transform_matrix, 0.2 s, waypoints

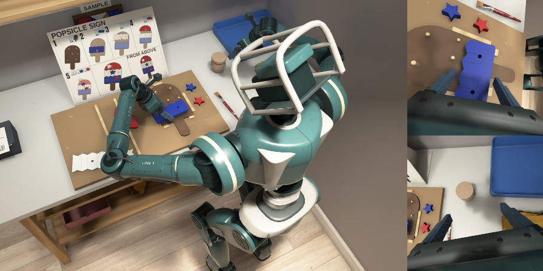R 479 -256 160, 50 5 -87, 9 -100 0, 110. L 460 132 51, -21 -51 -83, -98 14 16, 86. Base. Camera -318 565 1158, 44 -36 -82, -59 -81 4
right matrix: 0.863 0.095 0.497 0.479 0.080 -0.996 0.051 -0.256 0.499 -0.004 -0.866 0.160; gripper: 0.110
left matrix: -0.036 -0.977 -0.211 0.460 -0.845 0.142 -0.515 0.132 0.533 0.160 -0.831 0.051; gripper: 0.086
base: 0.000 0.000 0.000

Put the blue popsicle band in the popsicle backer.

right matrix: 0.863 0.095 0.497 0.478 0.080 -0.996 0.051 -0.256 0.499 -0.004 -0.866 0.160
left matrix: -0.035 -0.977 -0.211 0.460 -0.846 0.142 -0.515 0.132 0.533 0.160 -0.831 0.051; gripper: 0.046
